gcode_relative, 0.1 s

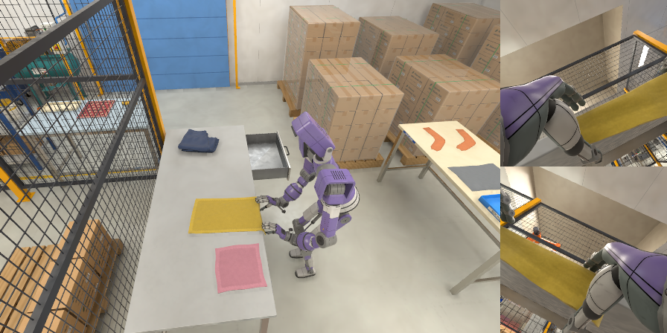R 413 -93 760, 95 25 -20, 20 5 98, 96, tips 15 -11 123, 21 105 124, 4 105 126, -13 105 122. L 401 118 780, 94 -25 -21, -20 5 -98, 77, tips 15 -1 125, 21 -93 126, 4 -93 126, -13 -93 122. Base. Camera 620 1101 2262, -8 -73 -68, -99 11 1

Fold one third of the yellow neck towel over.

T1 G91 G1 X6.7 Y0.0 Z1.5
T1 M100 (thumb) 0.0 2.6 0.9
T1 M100 (index) 0.8 -2.2 0.8
T1 M100 (middle) 0.5 -3.2 0.0
T1 M100 (ring) 0.0 -2.0 0.0
T2 G91 G1 X5.0 Y0.0 Z0.7 A0.0 B0.0 C0.0 S75.6
T2 M100 (index) 0.1 1.4 0.0
T2 M100 (middle) 0.0 2.0 0.0
T2 M100 (ring) 1.0 2.2 0.0
